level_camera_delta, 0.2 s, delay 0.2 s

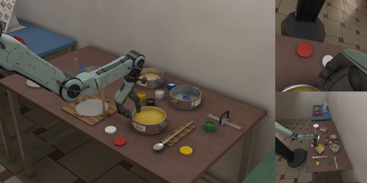R -38 907 1410, 39 91 11, -88 41 -24, 26, tips 19 33 149, 27 78 150, 5 78 150, -16 79 145. Base. Camera 999, -1 49 87, 100 2 0

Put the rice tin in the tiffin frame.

R499508500499500500500t500500500i500500500m500500500r500500500
